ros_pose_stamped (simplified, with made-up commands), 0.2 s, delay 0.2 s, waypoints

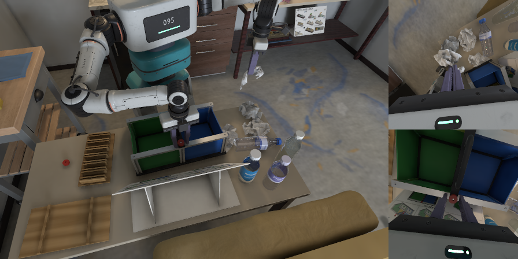R 470 -168 920, 0 -1 -100, 24 97 -1, 38. L 398 251 1038, 0 -1 -100, 76 -65 0, 2. Base. Camera 892 -409 1616, -50 36 -79, 58 82 1
right_pose: {position: {x: 0.4695, y: -0.1678, z: 0.9196}, orientation: {x: -0.122, y: -0.992, z: 0.004, w: 0.000}}
right_gripper: {position: 0.0376}
left_pose: {position: {x: 0.3978, y: 0.2512, z: 1.0377}, orientation: {x: 0.908, y: 0.418, z: -0.003, w: 0.004}}
left_gripper: {position: 0.0023}
base: {forward: 0.0000, left: 0.0000, turn_left: 0.000}

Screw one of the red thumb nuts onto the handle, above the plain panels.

right_pose: {position: {x: 0.4700, y: -0.1671, z: 0.9198}, orientation: {x: 0.301, y: -0.953, z: 0.006, w: 0.002}}
left_pose: {position: {x: 0.3976, y: 0.2512, z: 1.0378}, orientation: {x: 0.908, y: 0.418, z: -0.003, w: 0.008}}
left_gripper: {position: 0.0000}
base: {forward: 0.0001, left: 0.0000, turn_left: 0.000}
